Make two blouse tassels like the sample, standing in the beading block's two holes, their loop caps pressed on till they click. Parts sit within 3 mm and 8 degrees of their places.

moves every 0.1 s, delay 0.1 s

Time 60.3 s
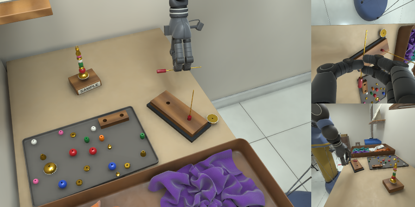C549 R521680443506588454516453413000t500490658i515508660m485506660e606576539

R494494500490513491500e505504501
R494494499491512491500e502502500
R493494498491512491500
R494495497491512490500
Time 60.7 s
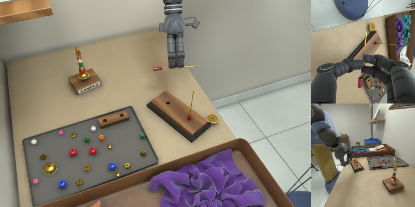C549 R518678443508581442494442419000t500490658i515508660m485506660e607577540

R495495497491511489500
R495495496490511489500
R495496495490510489500
R496496494491510488500
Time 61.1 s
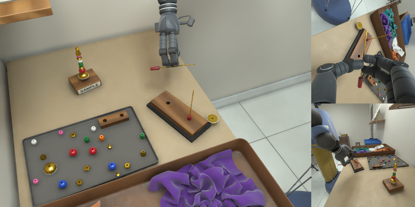C549 R515676442510570430470435430000t500490658i515508660m485506660e608580540

R497496493491510487500
R497497492491509487500
R498498492491509487500
R499498492491508487500
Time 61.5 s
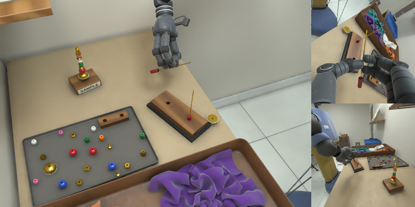C549 R513675439512558419448435445000t500490658i515508660m485506660e606582540

R500498492491508487500
R500499491491507486500
R500500491491507486500
R500500491491506485500
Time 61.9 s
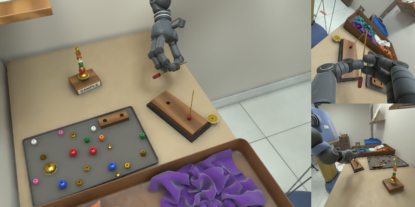C549 R512675435513544411429442461000t500490658i515508660m485506660e606587540

R501499491491506485500e498510498
R501500491491505485500
R501499491491505485500
R501500491491504485500
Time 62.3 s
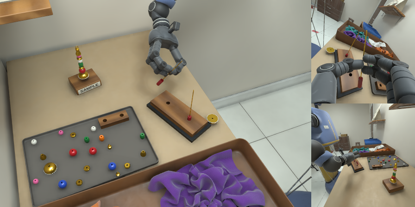C549 R512675431514529405414457474000t500490658i515508660m485506660e605591539

R501500491491503485500
R501500490491503484500
R501501490491503484500
R501502492491502484500
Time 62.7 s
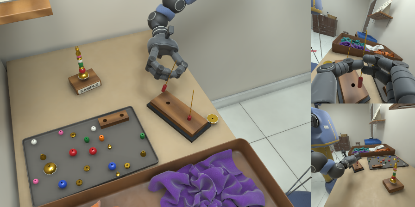C549 R511675427514514402404477483000t500490658i515508660m485506660e604599538

R500506494493501488500e495522494
R500510495495501492500e494517494
R501507496e497513496
hold
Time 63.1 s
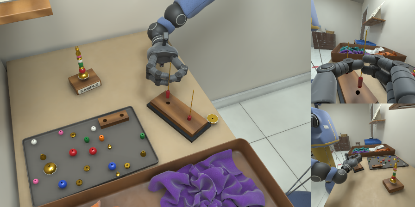C549 R511678425514501401401494486000t500490658i515508660m485506660e603607536

hold
hold
R501503499
R501506500499500500500
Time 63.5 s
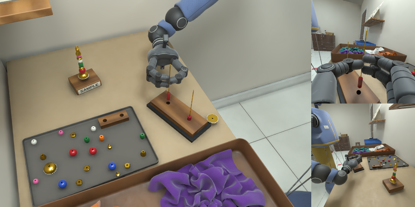C549 R511679424513500401401495487000t500490658i515508660m485506660e603609536

R501506501
R501504500
R502503499
R502503499
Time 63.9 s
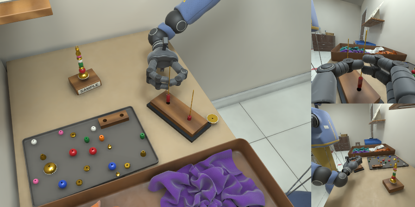C549 R511681425513499401401495487000t500490658i515508660m485506660e602610535

R501502499
R500502499
R501503499
R501504499
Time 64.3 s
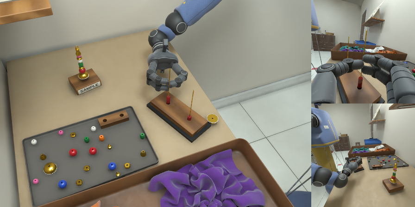C549 R511683425513499401401495487000t500490658i515508660m485506660e602611535

R501504499
R501504499
R501504499
R501504499
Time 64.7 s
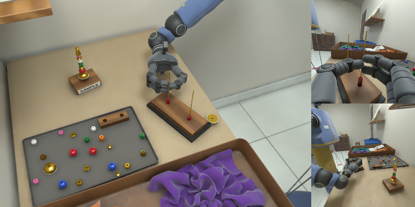C549 R511686425514499401401495487000t500490658i515508660m485506660e601613534

hold
hold
hold
Rt500501499m500499499
Rt500499500i500500501m500499500
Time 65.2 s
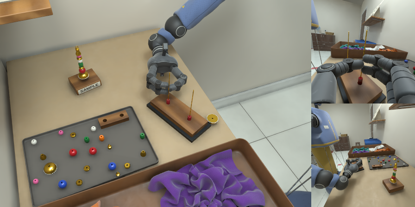C549 R511687425513499401401495487000t500490658i515508660m485506660e601613534

Rt500498500i500502500m500502500
Rt500497500i500503500m500503500
Rt500496500i500505500m500506500
Rt500488501i500512500m500514500
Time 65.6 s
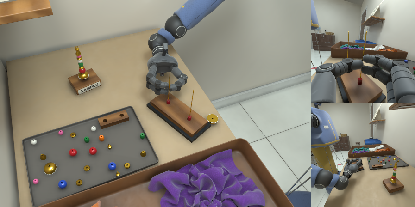C549 R511687425513499401401495487000t500488658i515509660m485507660e601613534

Rt500490500
R501499499
hold
Rt500499500
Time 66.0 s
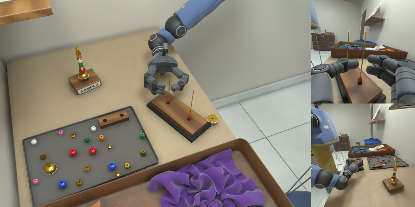C549 R511687425513499401401495487019t500478658i515520660m485520660e601613534

hold
hold
R501498504
R500498511
